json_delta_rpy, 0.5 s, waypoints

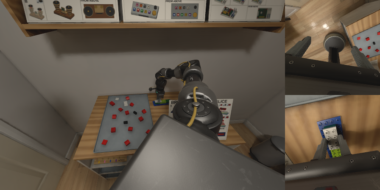R 358 -695 43, 0 0 -100, 70 -72 1, 31. L 584 188 484, 0 0 -100, 0 -100 0, 110. Base. Head -54 41. Camera 97 -65 692, 44 -61 -66, -81 -58 0

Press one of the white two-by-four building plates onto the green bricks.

{"right": {"position": {"x": 0.3, "y": -0.1, "z": -14.5}, "rotation": {"roll": 0.3, "pitch": 0.3, "yaw": 0.1}, "grip": 0.00}, "left": {"position": {"x": 1.6, "y": -2.7, "z": -0.4}, "rotation": {"roll": 0.1, "pitch": 0.1, "yaw": 0.0}}, "head": {"pan": 0.1, "tilt": 0.0}}
